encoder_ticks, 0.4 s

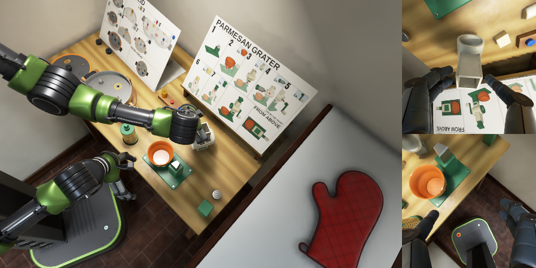R joints -15 -27 128 22 -61 112, 397 -140 124, 39 -16 -91, -35 -93 2, 112, tips 0 -65 146, 12 64 147, -12 63 147. L joints -36 38 54 -46 -96 -52, 674 -67 155, 42 -2 -91, 6 100 1, 58, tips 0 38 146, 12 -37 147, -12 -37 147. Torso joints 749. Camera 442 -413 961, 25 37 -90, 92 -38 10
1882,1745,3503,2297,1352,3326,112,0,-65,146,12,64,147,-12,63,147,1643,2485,2663,1519,961,1453,58,0,38,146,12,-37,147,-12,-37,147,749

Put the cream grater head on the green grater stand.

1881,1744,3504,2297,1352,3326,112,0,-65,146,12,65,147,-12,64,147,1647,2501,2609,1523,990,1480,56,0,37,145,12,-36,147,-12,-36,147,749
